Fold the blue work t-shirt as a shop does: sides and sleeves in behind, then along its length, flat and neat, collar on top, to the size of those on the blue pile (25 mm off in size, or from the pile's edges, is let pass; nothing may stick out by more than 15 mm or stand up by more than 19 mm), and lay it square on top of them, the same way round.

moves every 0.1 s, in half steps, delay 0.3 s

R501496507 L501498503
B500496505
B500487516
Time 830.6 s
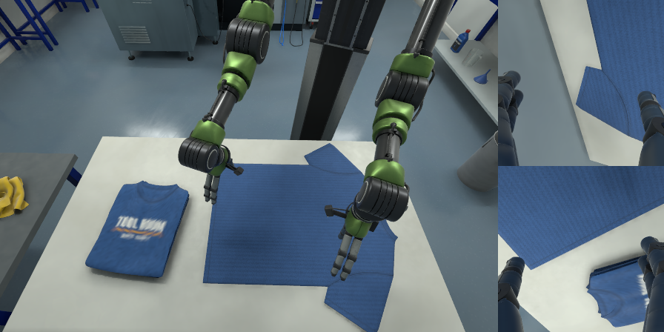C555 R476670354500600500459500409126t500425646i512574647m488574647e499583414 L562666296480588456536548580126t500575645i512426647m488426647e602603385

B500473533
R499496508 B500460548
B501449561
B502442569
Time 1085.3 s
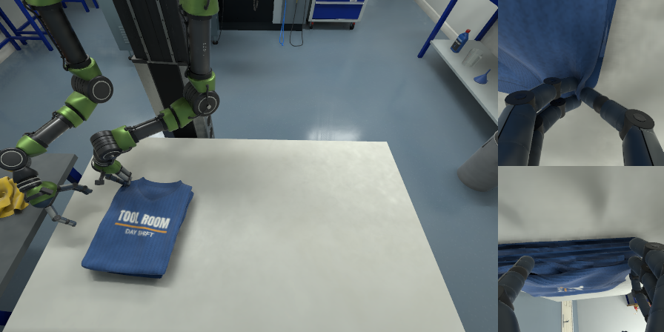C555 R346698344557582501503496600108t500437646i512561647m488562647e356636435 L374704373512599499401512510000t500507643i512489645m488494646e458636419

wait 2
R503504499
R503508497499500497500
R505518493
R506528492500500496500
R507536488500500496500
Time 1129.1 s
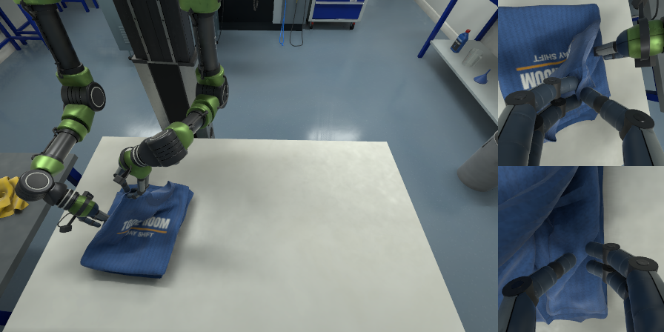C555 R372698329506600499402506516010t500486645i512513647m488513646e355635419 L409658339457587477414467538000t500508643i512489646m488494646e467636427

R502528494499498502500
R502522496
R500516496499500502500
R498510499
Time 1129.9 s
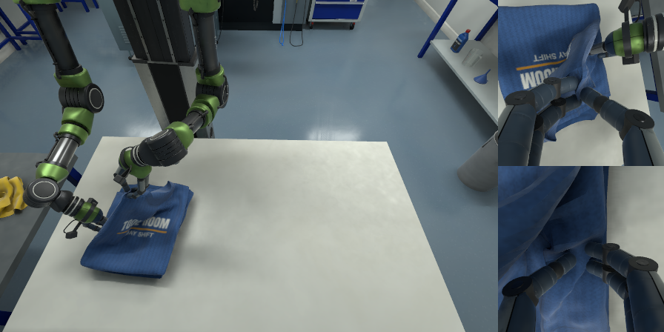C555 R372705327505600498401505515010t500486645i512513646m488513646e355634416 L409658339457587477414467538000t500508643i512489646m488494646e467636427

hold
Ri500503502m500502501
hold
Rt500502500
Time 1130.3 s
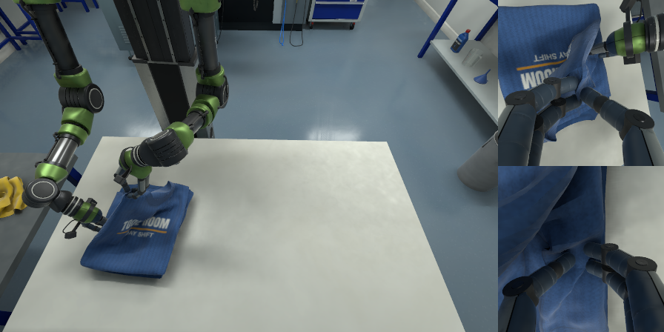C555 R371705327505600498401505515010t500485646i512511646m488512646e355634415 L409658339457587477414467538000t500508643i512489646m488494646e466636426

Ri500504502
Rt500492500
Rt500490501
Rt500483504
Rt500483503
Rt500483503
Rt500483502
Rt500483501
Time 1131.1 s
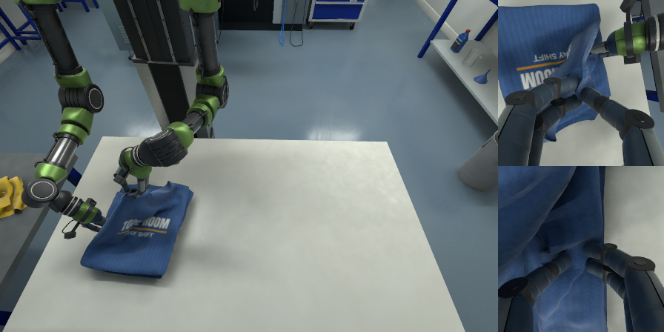C555 R371705327505600498401505515016t500479646i512510646m488513647e355634415 L409658339457587477414467538000t500508643i512489646m488494646e466636426

Rt500483501
Rt500482501
Rt500482500
Rt500482499
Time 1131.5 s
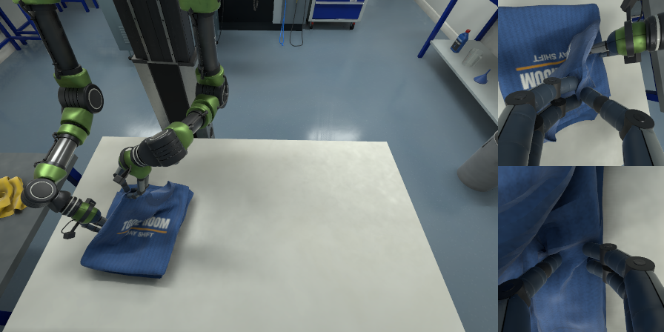C555 R371705327505600498401505515027t500468649i512510646m488513647e355634415 L409658339457587477414467538000t500508643i512489646m488494646e466636426

Rt500483498
Rt500487499
Rt500490499
Rt500492499
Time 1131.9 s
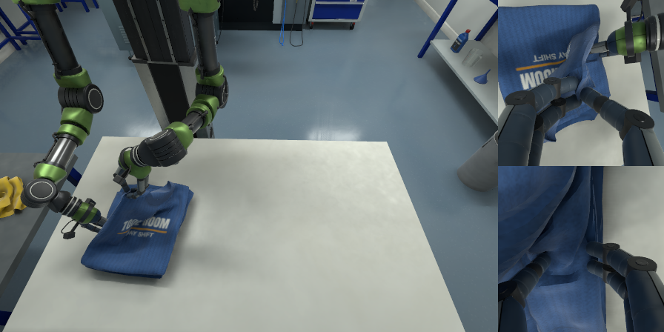C555 R371705327505600498401505515043t500453649i512514648m488513647e355634415 L409658339457587477414467538000t500508643i512489646m488494646e466636427

Rt500492499
hold
Rt500494499
Rt500494499
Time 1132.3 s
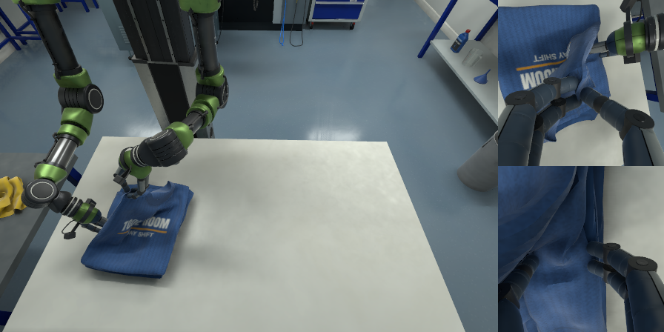C555 R371705327505600498401505515056t500441648i512515648m488514647e355634415 L409658339457587477414467538000t500508643i512489646m488494646e467636427

Rt500494499
Rt500494499
Rt500494499
Rt500494499
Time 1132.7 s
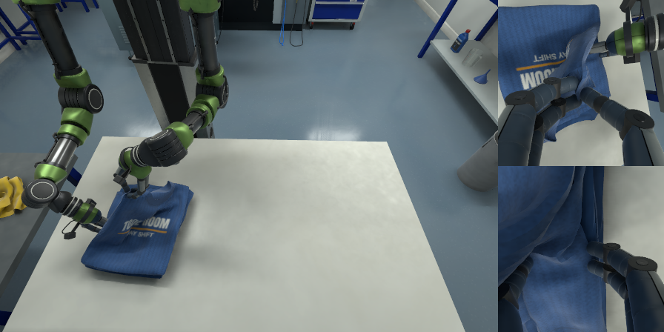C555 R371705327504600498401505515063t500434647i512515648m488514647e355634415 L409658339457587477414467538000t500508643i512489646m488494646e467636427

Rt500496499
hold
hold
hold
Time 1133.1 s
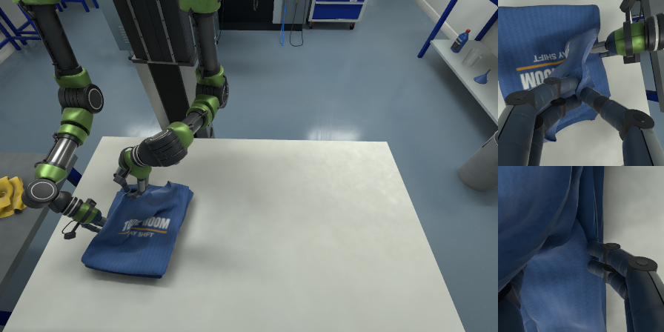C555 R371705327504600498401505515071t500426646i512515648m488514647e355634415 L409658339457587477414467538000t500508643i512489646m488494646e467636427

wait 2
R500498504
R500494504
R500486504
R501478503
R497472503499500497500
R494468504499502493500
R484468506498504488500
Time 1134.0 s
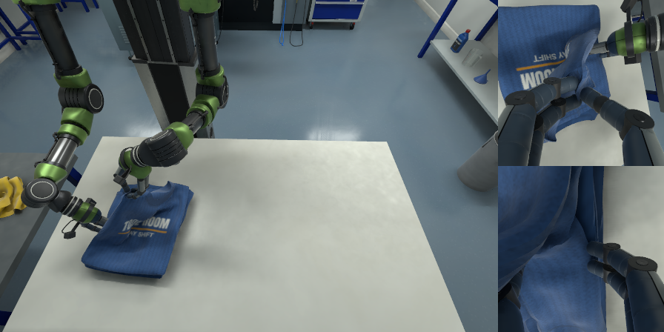C555 R371704327504600498401505515072t500425646i512515648m488514647e355634416 L409658338457587477414467538000t500508643i512489646m488494646e467636427

R477470508499506482500
R471474507499506478500
R469478506498508475500
R470480504498510475500
